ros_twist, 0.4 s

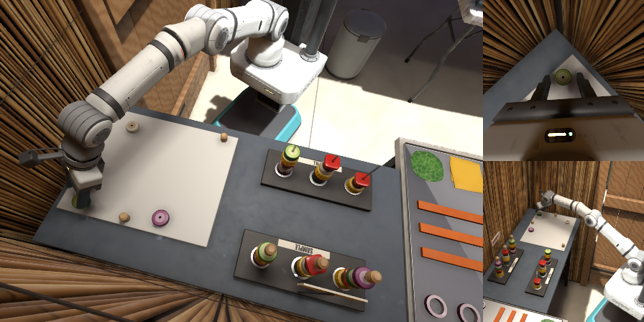R 910 3 62, 51 -14 -85, -26 -97 1, 52. Camera 857 415 665, -39 -22 -89, -60 80 6

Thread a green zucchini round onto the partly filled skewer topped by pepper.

twist: {linear: {x: 0.014, y: -0.002, z: -0.018}, angular: {x: 0.01, y: -0.01, z: 0.00}}
gripper: {position: 0.052}
